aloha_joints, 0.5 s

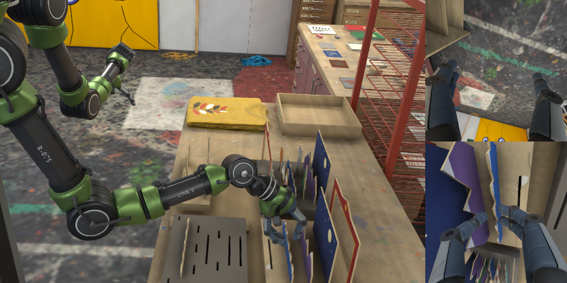R joints -10 15 88 -24 -50 -152, 680 -168 96, 29 -6 -96, -93 20 -30, 18, tips 0 -24 145, 12 11 146, -12 11 146. L joints 66 18 88 -37 -108 -70, 231 719 89, 10 22 -97, -99 -3 -11, 126, tips 0 75 145, 12 -74 147, -12 -74 147. Torso joints 699. Camera 325 -986 845, 16 86 -48, 99 -17 4
[1.159, 0.311, 1.543, -0.644, -1.883, -1.229, 1.00, 0.000, 0.075, 0.145, 0.012, -0.074, 0.147, -0.012, -0.074, 0.147, -0.168, 0.258, 1.542, -0.414, -0.877, -2.654, 0.14, 0.000, -0.024, 0.145, 0.012, 0.011, 0.146, -0.012, 0.011, 0.146, 0.699]

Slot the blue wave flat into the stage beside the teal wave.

[1.159, 0.311, 1.543, -0.644, -1.883, -1.229, 1.00, 0.000, 0.075, 0.145, 0.012, -0.074, 0.147, -0.012, -0.074, 0.147, -0.167, 0.251, 1.471, -0.442, -0.806, -2.611, 0.14, 0.000, -0.024, 0.146, 0.012, 0.011, 0.146, -0.012, 0.010, 0.146, 0.699]
